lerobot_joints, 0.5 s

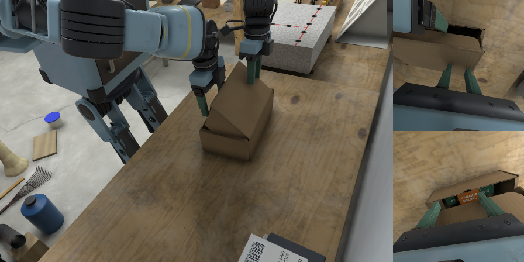R joints 105 14 -119 105 83 -62 95, 386 -37 114, 8 0 -100, 4 100 0, 90. L joints 98 23 -106 90 93 -66 64, 470 67 149, 0 -14 -99, 4 99 -14, 30. Torso joints 511. Base. Camera 726 -612 658, -42 58 -70, 87 47 -14
{"right_j1.pos": 104.5, "right_j2.pos": 13.8, "right_j3.pos": -119.3, "right_j4.pos": 104.7, "right_j5.pos": 82.6, "right_j6.pos": -62.0, "right_j7.pos": 95.0, "right_grip.pos": 82, "left_j1.pos": 98.5, "left_j2.pos": 23.1, "left_j3.pos": -105.8, "left_j4.pos": 90.1, "left_j5.pos": 92.8, "left_j6.pos": -66.4, "left_j7.pos": 63.5, "left_grip.pos": 28, "t1.pos": 510.7, "forward.pos": 0.0, "left.pos": 0.0, "turn_left.pos": 0.0}

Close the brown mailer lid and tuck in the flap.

{"right_j1.pos": 105.7, "right_j2.pos": 17.2, "right_j3.pos": -120.1, "right_j4.pos": 112.2, "right_j5.pos": 79.0, "right_j6.pos": -62.0, "right_j7.pos": 100.0, "right_grip.pos": 77, "left_j1.pos": 96.0, "left_j2.pos": 22.6, "left_j3.pos": -106.8, "left_j4.pos": 89.4, "left_j5.pos": 90.8, "left_j6.pos": -64.7, "left_j7.pos": 63.9, "left_grip.pos": 28, "t1.pos": 510.4, "forward.pos": -0.1, "left.pos": 0.0, "turn_left.pos": 0.0}
